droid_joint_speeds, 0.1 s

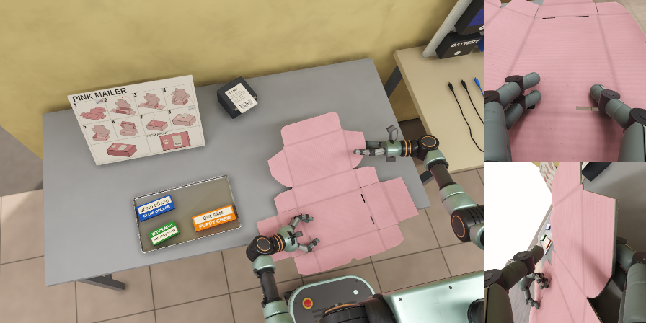R joints 29 7 44 89 -78 39, 606 -82 919, 26 95 -17, 53 -29 -80, 56, tips 0 -34 145, 12 39 146, -12 38 147. L joints -12 16 88 82 -74 -18, 377 134 821, 18 -87 -45, -98 -12 -15, 59, tips 0 39 146, 12 -37 147, -12 -37 146. Torso joints 789. Base. Camera 145 444 2185, 37 -9 -93, -21 -98 1

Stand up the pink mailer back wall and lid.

[-0.01, 0.06, 0.16, -0.02, -0.35, -0.46, 0.75, 0.000, -0.012, 0.002, 0.000, 0.012, 0.000, 0.000, 0.000, 0.000, 0.00, 0.00, 0.00, 0.00, 0.00, 0.00, 0.52, 0.000, 0.000, 0.000, 0.000, 0.000, 0.000, 0.000, -0.010, -0.004, -0.001, 0.000, 0.000, 0.00]
